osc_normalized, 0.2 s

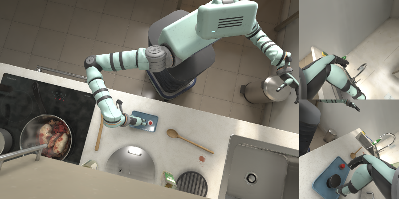R 243 -469 92, -1 0 -100, 72 69 -1, 61, tips 13 3 104, 18 76 105, 3 77 105. L 510 209 216, 43 -89 16, -89 -44 -7, 81, tips 13 10 103, 18 -89 104, 3 -89 105. Base. Camera 263 -399 1046, -8 5 -100, 51 86 0

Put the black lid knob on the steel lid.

[0.000, 0.000, 0.000, 0.000, 0.000, 0.000, -0.53, 0.000, 0.000, 0.000, 0.000, 0.000, 0.000, 0.000, 0.000, 0.000, 0.000, 0.000, 0.000, 0.000, 0.000, 0.000, -1.00, 0.000, 0.000, 0.000, 0.000, 0.000, 0.000, 0.000, 0.000, 0.000, 0.000, 0.000, 0.000]
